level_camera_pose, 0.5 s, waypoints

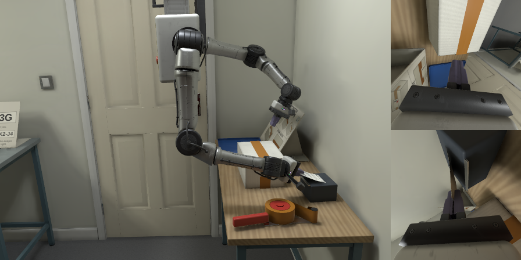R 404 564 1254, 77 37 52, -42 91 -3, 0. L 366 440 1565, -47 88 -1, -88 -47 -1, 0. Base. Camera 680, -1 28 96, 100 4 0
R601641563577537552458591497000 L592610641453588499412453499000 B500500500

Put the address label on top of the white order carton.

R595615571550537578462591481000
